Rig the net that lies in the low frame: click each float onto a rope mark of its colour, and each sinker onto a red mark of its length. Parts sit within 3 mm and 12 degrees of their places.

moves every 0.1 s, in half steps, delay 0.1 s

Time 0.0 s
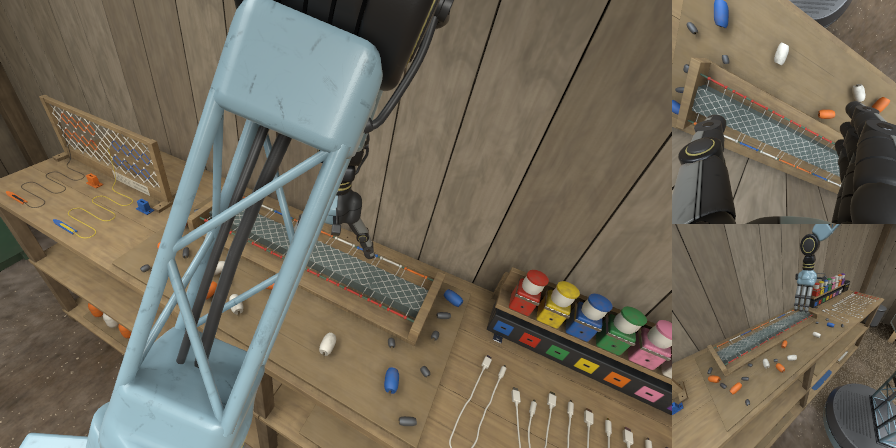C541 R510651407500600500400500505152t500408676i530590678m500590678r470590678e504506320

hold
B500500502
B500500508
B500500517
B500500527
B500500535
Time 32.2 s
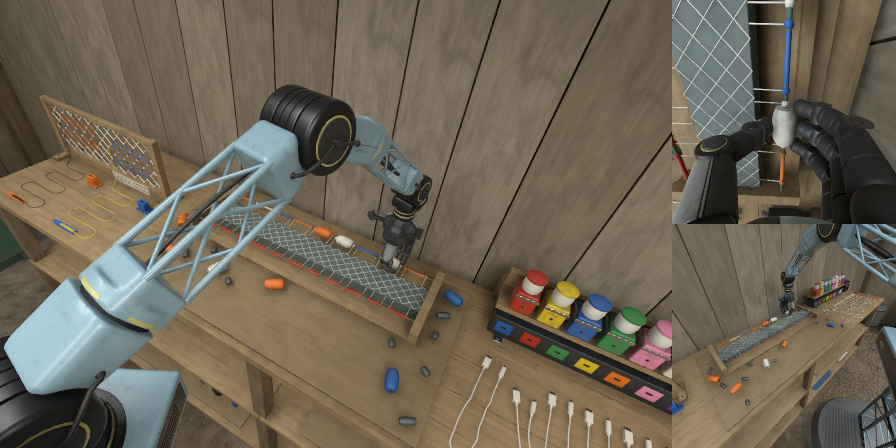C541 R560701448499600498551502586026t500475675i530520676m500525678r470519676e496564383

R497500499t500536482i500484494m500478492r500484494
R497496499
R497492499
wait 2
Rt500519493i500491497m500488497r500491497
R498494501t500499500i500499500m500499500r500499500
R498490501i500501500m500501500r500501500
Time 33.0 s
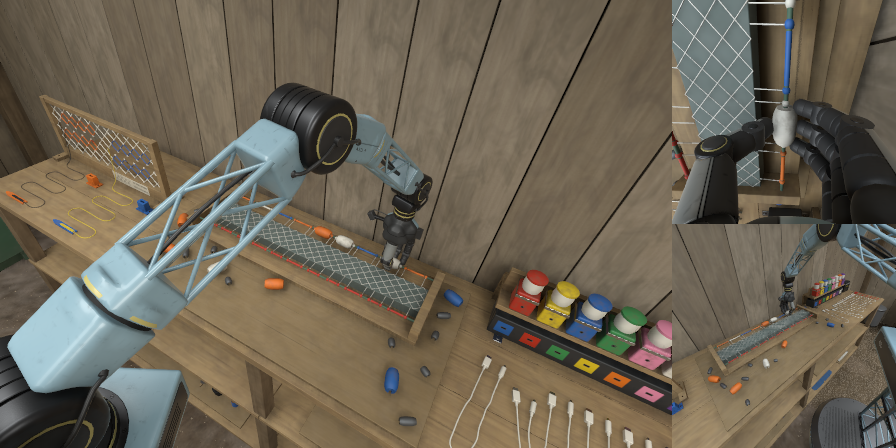C541 R560700448498600498551503586027t500475675i530520677m500525678r470520677e496563383

R501482502
R503468501t500500499i500501499m500500499r500500499
R510456497500502500500t500499500i500501500m500501500r500501500
R540448476500508500500t500494501i500507501m500505500r500508501
R572448457500516500500t500490501i500511501m500508500r500512501
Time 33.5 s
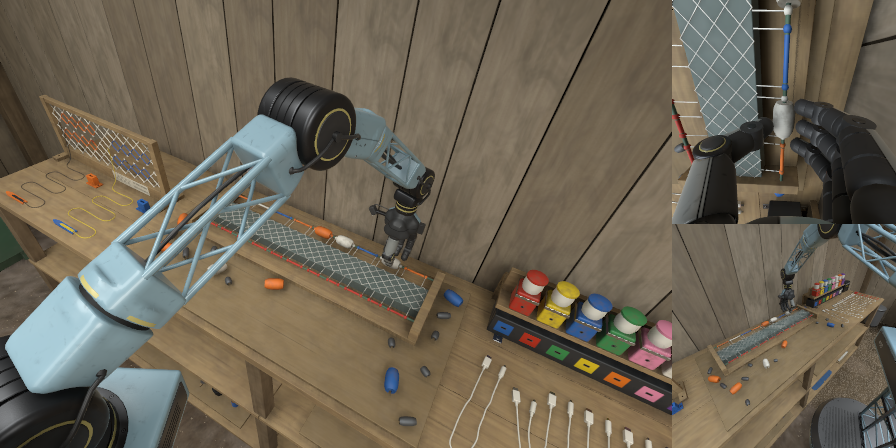C541 R561693448498600498552503586031t500473675i530522677m500527678r470522677e495559380

R600462441498522501500t500487501i500514501m500510500r500514501
R612480435498524501500t500487501i500514501m500511500r500514501
R615498435500524500500t500487500i500513500m500512500r500513500
R614510434500524500500t500487500i500512500m500512500r500512500
R607528437500522500500t500491500i500509500m500508500
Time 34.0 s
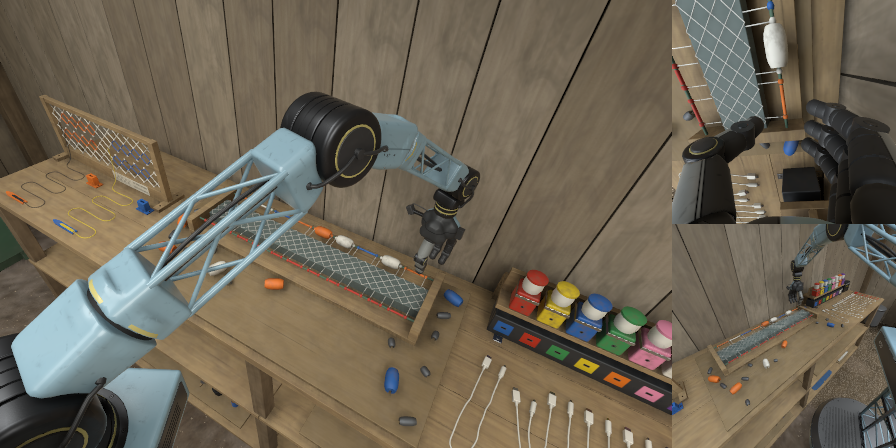C541 R585687435497600497566504575059t500458676i530539678m500540678r470539678e506564373

R594544447500520500500t500495500r500505500
R561550465502512499500
R527546483501506497500
R507530496
R500516500
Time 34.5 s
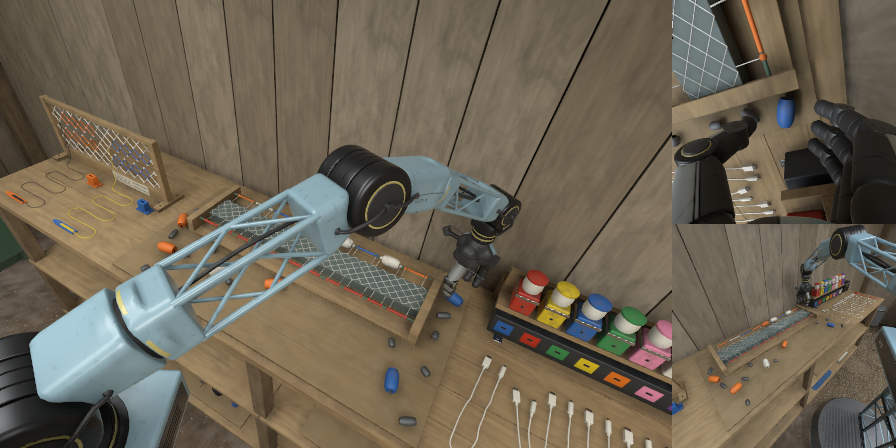C541 R605697423497600498576504565074t500450676i530548678m500548678r470548678e517581368

R500504500
hold
hold
hold
R500520500500502500500t500502500i500498500m500498500r500498500
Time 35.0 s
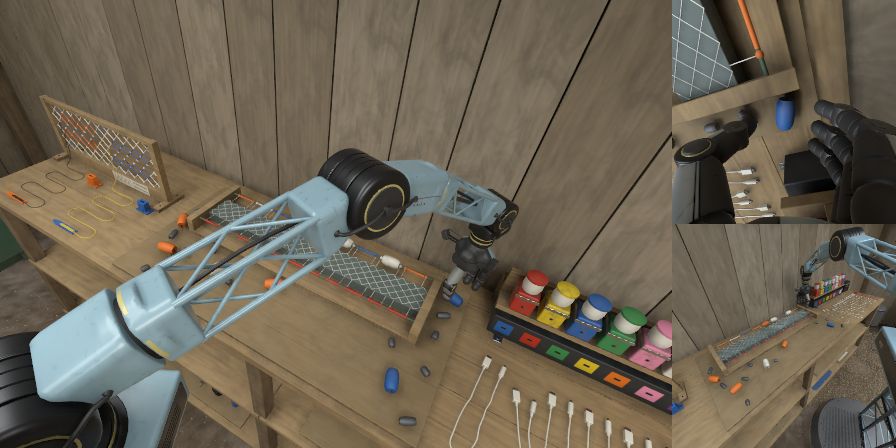C541 R605699423497600498576503565074t500450676i530548678m500548678r470548678e518582368

R500540500t500505500i500495500m500495500r500495500
R500548500500502500500t500509500i500491500m500491500r500491500
R503536501t500511500i500489500m500489500r500489500
R500522500t500512500i500489500m500488500r500489500
R500514500t500512500i500488500m500488500r500488500
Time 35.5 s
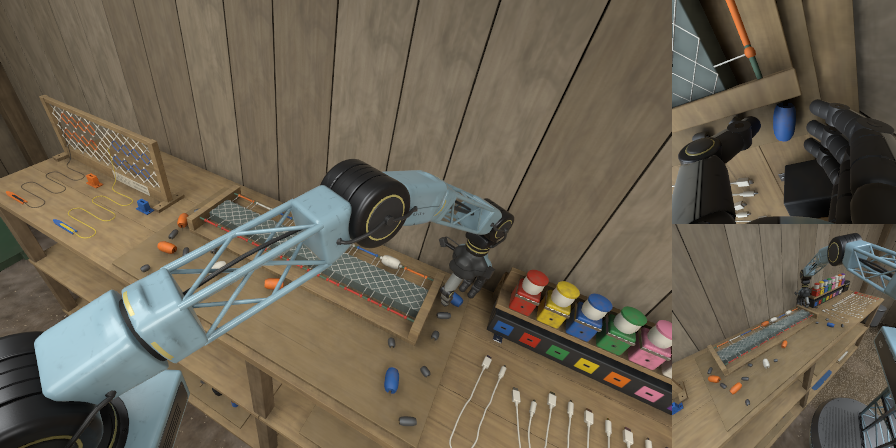C541 R606707423497600498577503564056t500459676i530539678m500538678r470538678e519588369

Rt500512500i500488500m500488500r500488500
Rt500513500i500488500m500489500r500488500
Rt500504499i500498500m500498500r500498500
Rt500516495i500492498m500491498r500492498
Rt500528488i500487495m500484494r500486495
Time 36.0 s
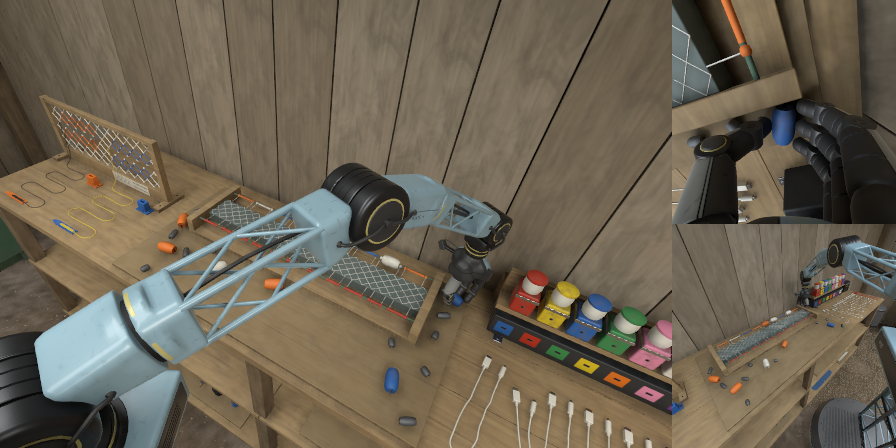C541 R606709423497600498577503564030t500472676i530524678m500526679r470524678e519589369

Rt500536482i500481493m500477492r500481493
R499496498t500533483m500476490
R499490498t500533483i500483494m500474490r500482493
R500474500
R498456501
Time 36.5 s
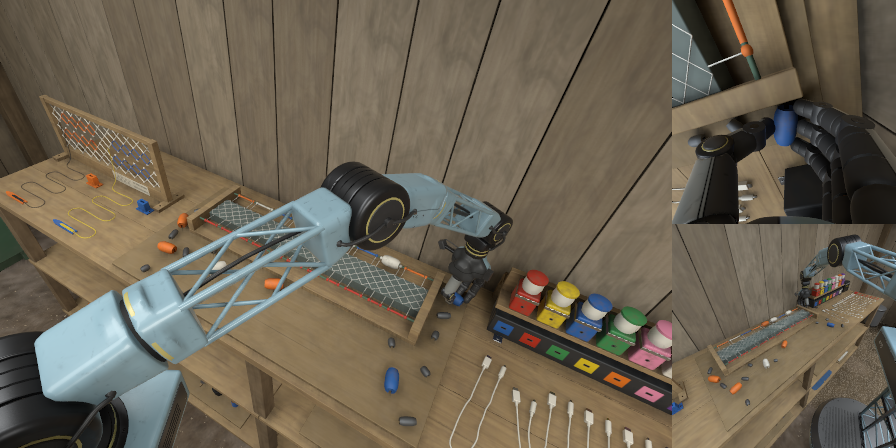C541 R606707423497600498577503564026t500477674i530520676m500526678r470521677e519587369

R489426506
R476404511500498500500
R444410530500490500500
R409436550498484501500
R388464565498482501500
